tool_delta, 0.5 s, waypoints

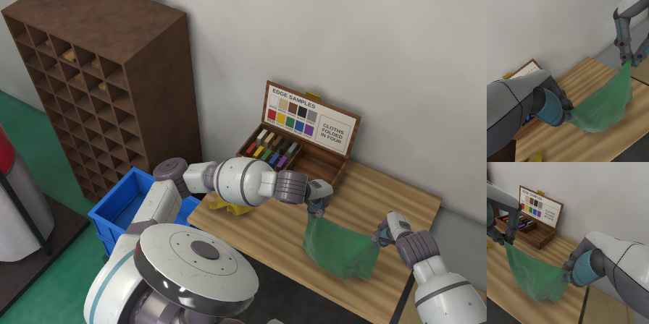R 399 1251 741, -23 96 15, 37 -5 93, 0, tips 20 49 154, 31 61 154, 7 61 154. L 226 1260 845, 4 100 -3, -66 0 -75, 0, tips 17 -49 153, 31 -58 153, 4 -62 155. Base. Camera 1524, 0 77 64, 100 1 0

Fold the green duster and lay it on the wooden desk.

R496495505496519505500t506535485i497479490m500490494 L498504507501504493500t509469486i497518491m502512494 B500500500
